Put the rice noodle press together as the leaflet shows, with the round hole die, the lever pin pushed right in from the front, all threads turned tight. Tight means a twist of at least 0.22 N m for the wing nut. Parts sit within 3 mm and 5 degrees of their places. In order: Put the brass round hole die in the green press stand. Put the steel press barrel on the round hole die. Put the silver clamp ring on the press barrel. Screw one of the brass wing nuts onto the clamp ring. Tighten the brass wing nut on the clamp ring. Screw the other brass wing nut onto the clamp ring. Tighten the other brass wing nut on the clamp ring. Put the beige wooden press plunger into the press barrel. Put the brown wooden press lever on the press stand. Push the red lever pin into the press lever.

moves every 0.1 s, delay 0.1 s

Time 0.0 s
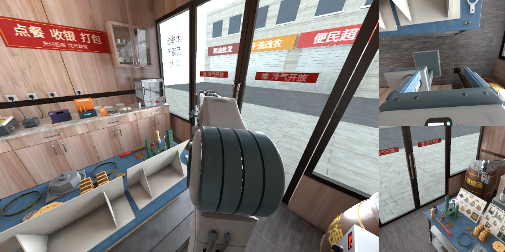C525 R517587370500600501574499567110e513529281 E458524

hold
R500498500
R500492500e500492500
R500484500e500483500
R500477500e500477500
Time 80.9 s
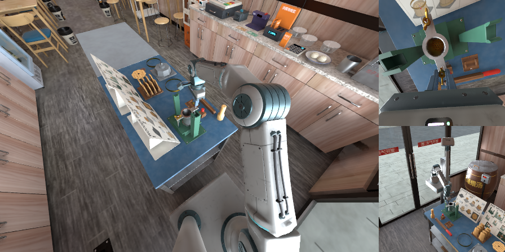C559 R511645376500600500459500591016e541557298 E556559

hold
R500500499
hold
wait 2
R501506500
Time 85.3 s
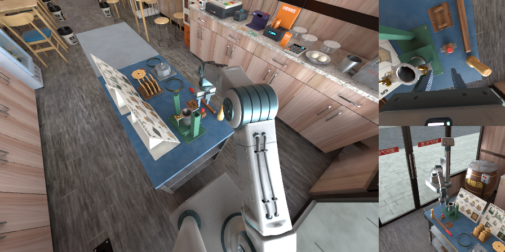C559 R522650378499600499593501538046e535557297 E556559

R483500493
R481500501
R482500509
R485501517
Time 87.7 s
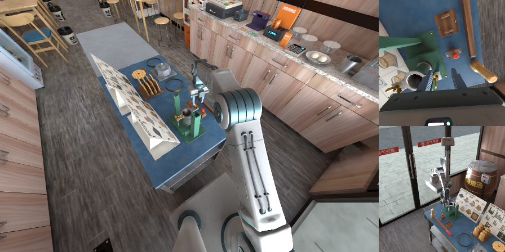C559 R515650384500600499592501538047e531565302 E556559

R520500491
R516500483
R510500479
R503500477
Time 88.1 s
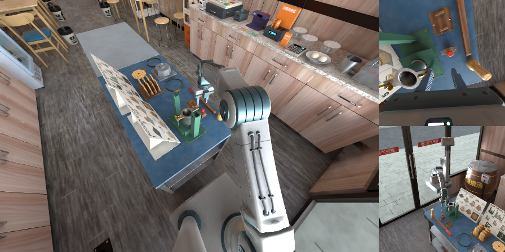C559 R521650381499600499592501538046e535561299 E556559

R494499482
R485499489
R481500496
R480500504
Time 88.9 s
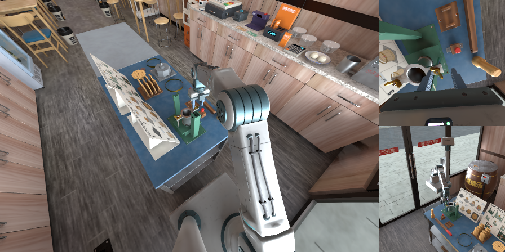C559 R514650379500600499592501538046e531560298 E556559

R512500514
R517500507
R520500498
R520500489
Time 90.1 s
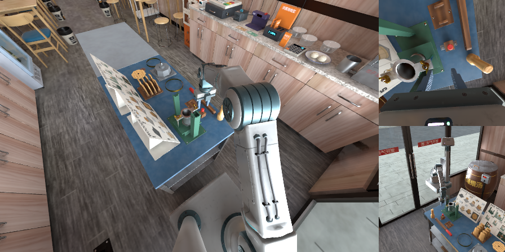C559 R523649376500600499592501538046e534556296 E556559

R466497499
R476500500
R492500500
R499501500
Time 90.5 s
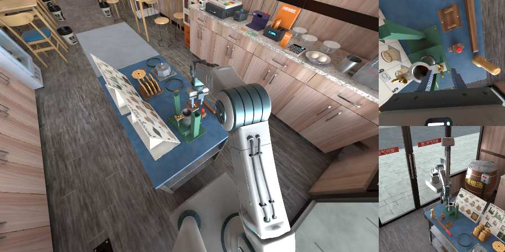C559 R512647377500600499592501538046e530557296 E556559

hold
hold
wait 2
R500506500500500500492
R500513500500500500486
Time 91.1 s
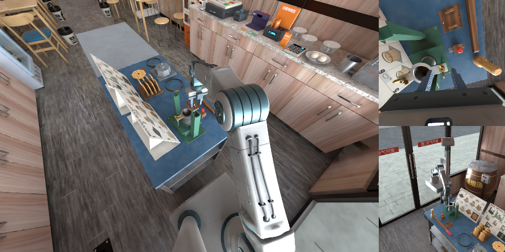C559 R512647377500600499592501538046e530558296 E556559

R500516500
R499513500
R500507500
R500503500500500500468
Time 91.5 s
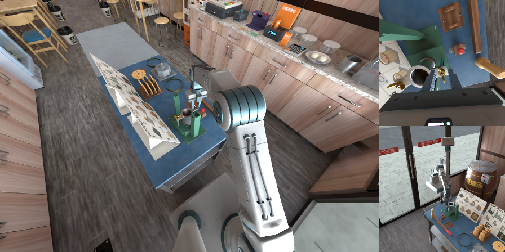C559 R512652377500600499592501538032e529560297 E556559

hold
hold
hold
R500500500500501500500
R500500500500509500500
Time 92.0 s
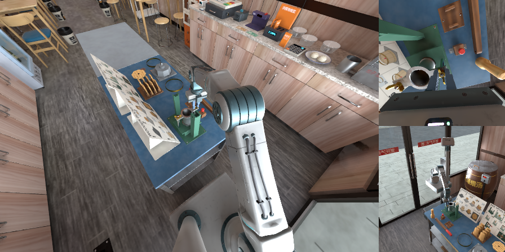C559 R512653377500600499592501538015e529560298 E556559

R500500500500520500500
R500500500500533500500
R500500499500542500500
R499500499499547499500
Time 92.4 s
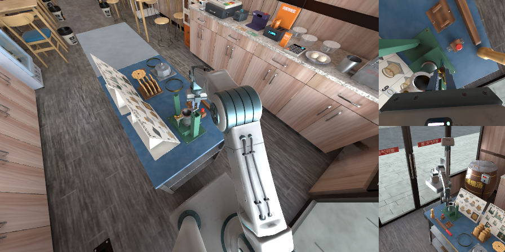C559 R512653377499600499600501506015e527560297 E556559

R499500499499549499500
R499500499499549500500
R499500499500549500500e485502496
R498500499500549500500
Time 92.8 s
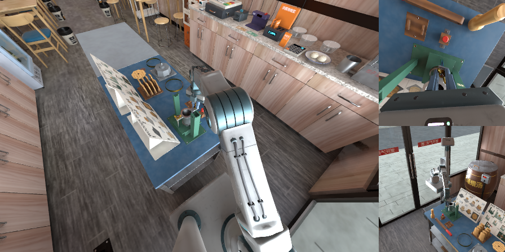C559 R512653377499600500581500441015e523560296 E556559

R498501500500549499500
R498501500499548499500
R498501500499547500500
R498501500500539500500
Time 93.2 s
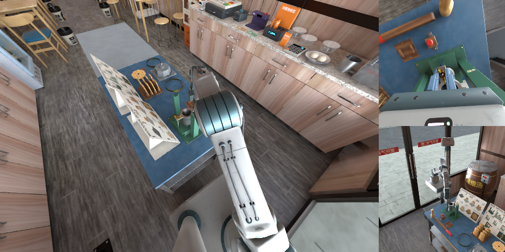C559 R512653377500600500526500403015e517562295 E556559

R498501501500531500500
R498501501500528500500
R497501501500530500500
R497501501500528500500
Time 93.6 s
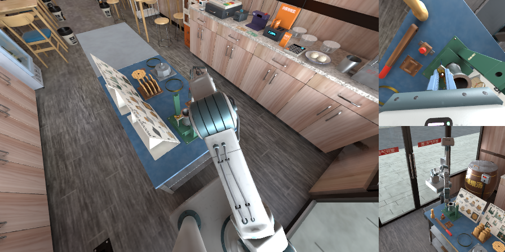C559 R512653377500600500481500402015e514563294 E556559

R497501501500525500500
R498501501500521500500
R498501501500518500500
R498501501500511500500
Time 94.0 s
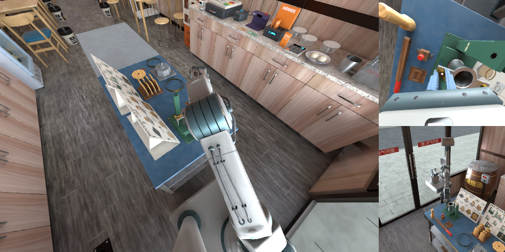C559 R512653377500600500450500413016e512563294 E556559

hold
hold
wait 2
R498501501500501500515
hold
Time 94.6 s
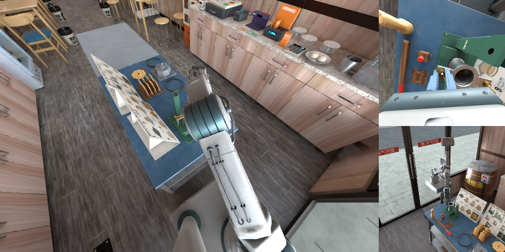C559 R512653377500600500445500416016e511564294 E556559

hold
hold
R502492500
R502479500
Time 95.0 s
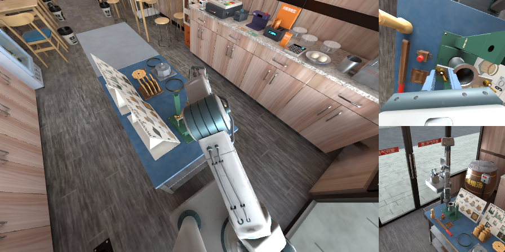C559 R511653377500600500445500417031e511564294 E556559

R505468501501494501500
R510464501501485501500e509486495
R516474503500477500504
R518489503500472500500
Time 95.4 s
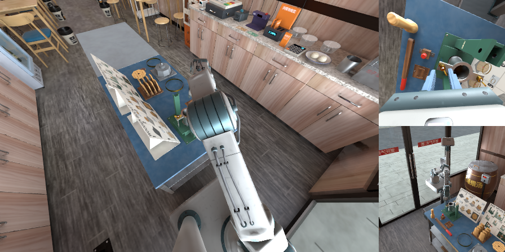C559 R513642377499600501452501412031e514559292 E556559

R520502503500470500505
R520505504500469500500
R520505504500468500500
R519505504500468501500
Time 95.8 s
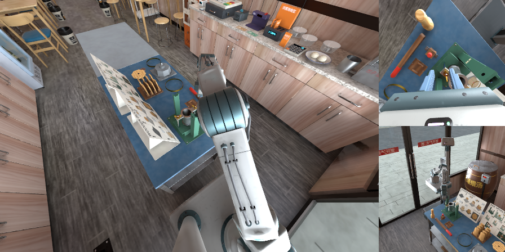C559 R521640378500600501491501400037e520558293 E556559

R520505503500469501505
R521505503501469500500
R520505504501469500500
R520505504500468500500
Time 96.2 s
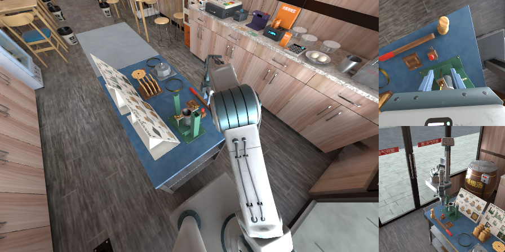C559 R529643380499600500535500406042e527558295 E556559

R520505504500468500505
R521505504500469500500
R521505504501469501500
R521505504501469501500
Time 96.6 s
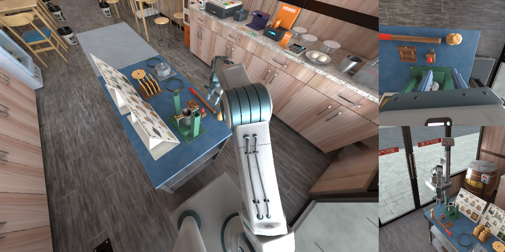C559 R537645381500600500572500431047e534558298 E556559

R520505503500468500505
R520505503500468500500
R520506504500469500500e513505505
R521506504501469500500
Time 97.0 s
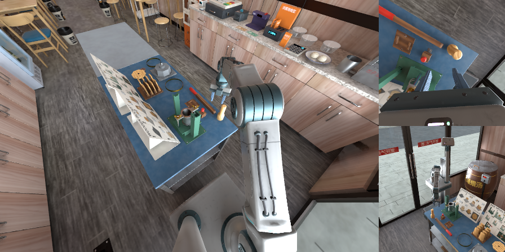C559 R546647383500600500595500469052e541560300 E556559

R519505504501470500504
R518504503500472500500
R516503503500476500500
R513503502500481500500
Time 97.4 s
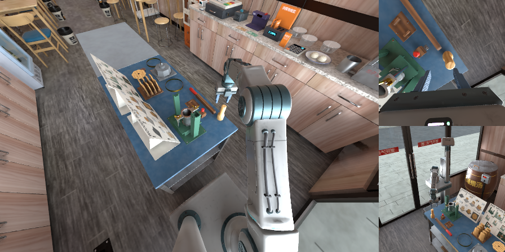C559 R554650384500600500599500511056e547562301 E556559

R510502501501486500500
R506502501500490500500
R504501501500494500503
R502501501500497500500
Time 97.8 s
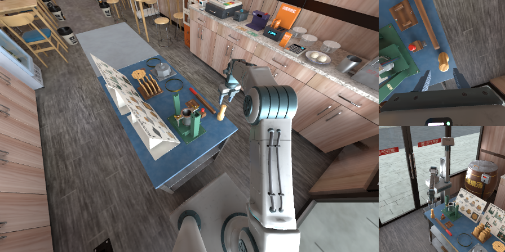C559 R558651385500600500595500532056e551563302 E556559

R501500500500498500500
hold
hold
hold
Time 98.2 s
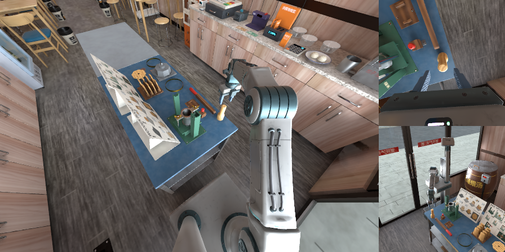C559 R558651385500600500593500536059e551563302 E556559

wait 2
R502512499
R503524498
R503534499
R501533500
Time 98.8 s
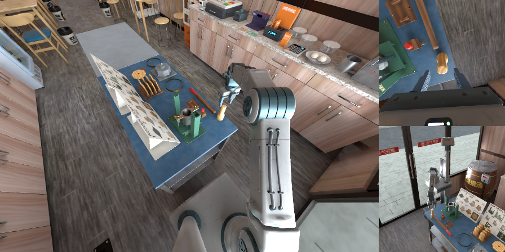C559 R559657385500600499593500536059e551565303 E556559

R500528499
R500520500
R500511500
hold
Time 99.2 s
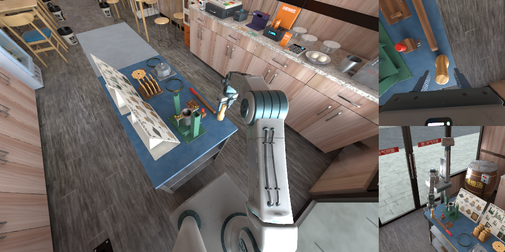C559 R559668385500600499593500536059e552570306 E556559

hold
R501499500501500500460
R501499500500500500460
R500499500500500500460
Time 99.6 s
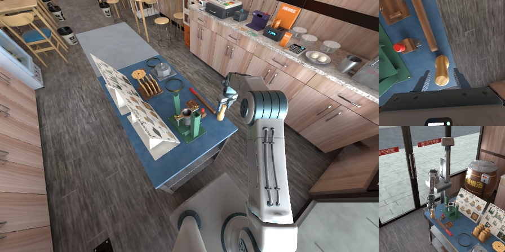C559 R559668385500600500593500536042e552570306 E556559

R500500500500500500469
hold
hold
R500486499
R500470499
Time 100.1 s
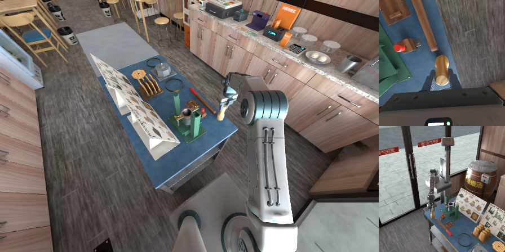C559 R559668385500600500593500536031e552570306 E556559

R499451499500499500500
R497442499500497500500
R494436498500495500500
R490435496500492500500
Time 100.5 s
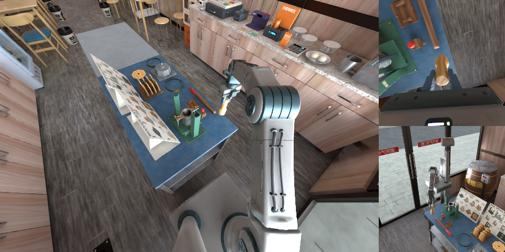C559 R558648385500600500593500538031e552562302 E556559

R485436495500487500500e493479485
R479440493500481500500e491481486
R472450491500476500500e490483487
R468462489500472500500
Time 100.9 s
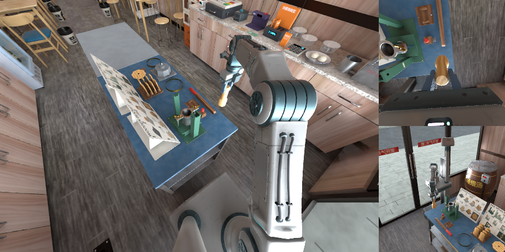C559 R551623382500600500583500556031e550553295 E556559

R465477489500470501500
R464487489500469501500
R464494489500469500500
R464497489500469500500
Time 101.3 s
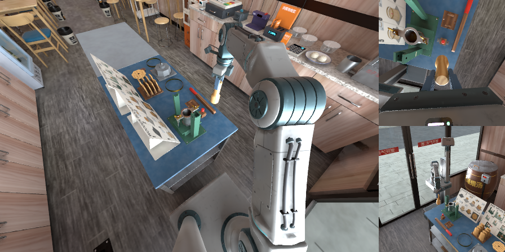C559 R537614378500600500552500585031e546548291 E556559

R464498488500469500500
R465497488500469500500
R464497488500469501500
R463497489500469501500
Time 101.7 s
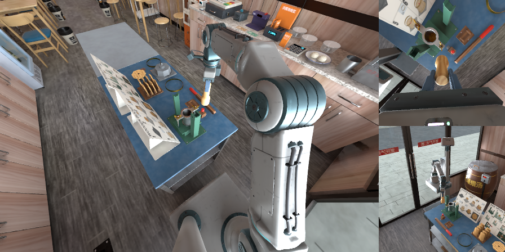C559 R522613374500600500510500599031e542545288 E556559

R465497489500469500500
R465497489500469500500
R467498489500471500500
R471500491500475501500
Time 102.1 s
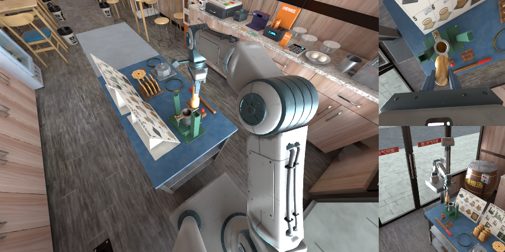C559 R508613370500600500467500594031e538545287 E556559

R477509493500480501500
R483518494500485501500
R490522497500492500500
R496518499501497500500
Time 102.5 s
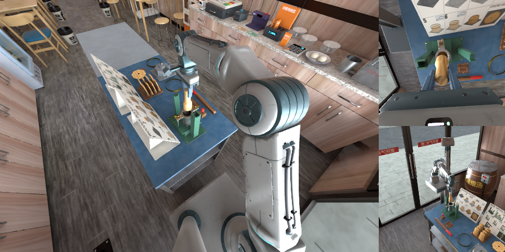C559 R499617367500600500443500582031e536546287 E556559

R499512499
R501506499500500500500
R501502500
hold
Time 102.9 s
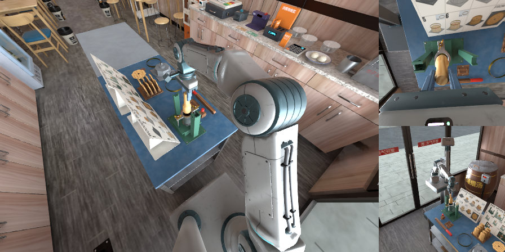C559 R498622367500600500442500582031e536546288 E556559

R500500500
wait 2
R500508500e496501500
R499517501
R499524501501499500500
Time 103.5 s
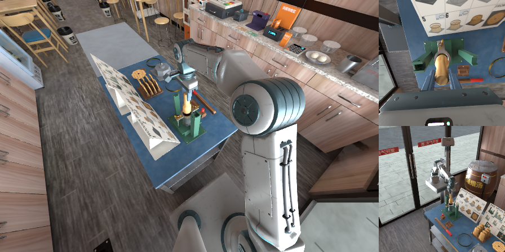C559 R498623367500600500443500582031e535547288 E556559

R499525501
R500525499
R500525499
R500525500
